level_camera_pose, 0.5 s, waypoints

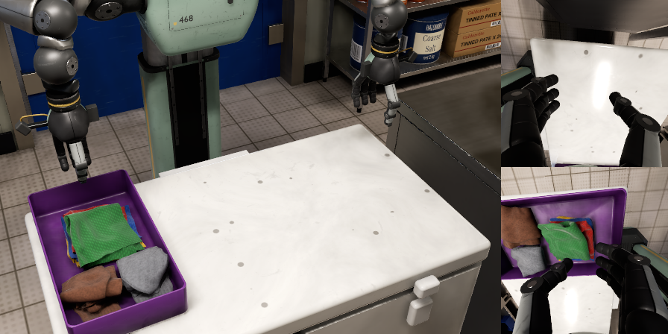R -349 761 1006, 1 100 -2, -43 2 90, 35, tips 0 -27 145, 23 26 147, 0 25 147, -23 25 147. L 296 778 1259, 1 100 1, 42 1 -91, 79, tips 0 49 145, 23 -48 147, 0 -48 147, -23 -48 147. Base. Camera 1780, 0 60 80, 100 0 0
R413690502501600498457502590035t500500500i500500500m500500500r500500500 L574695565501600501542501409079t500500500i500500500m500500500r500500500 B500500500

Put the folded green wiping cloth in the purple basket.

R412685501500600501457499590034t500501500 L574695565501600501542501409080
